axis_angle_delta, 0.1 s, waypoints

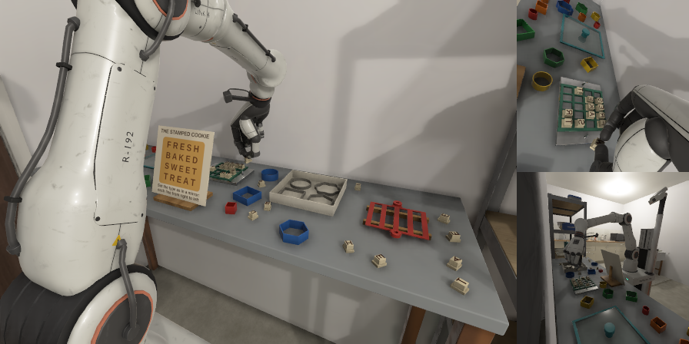R 657 141 897, -2 -14 -99, 52 84 -13, 0, tips 25 51 154, 26 80 156, 9 63 89, -14 60 80, -31 59 72. Base. Camera -25 -268 1189, 81 44 -39, 47 -88 -2

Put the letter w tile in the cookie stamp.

position: -0.3 2.3 -0.5; rotation: 0.01 0.03 1.00 10.7; gripper: 0.1; thumb: 0.0 0.6 -0.3; index: 0.1 -0.7 -0.3; middle: 0.0 0.0 0.0; ring: 0.0 0.0 0.0; little: 0.1 0.0 0.0
base: 0.0 0.0 0.0
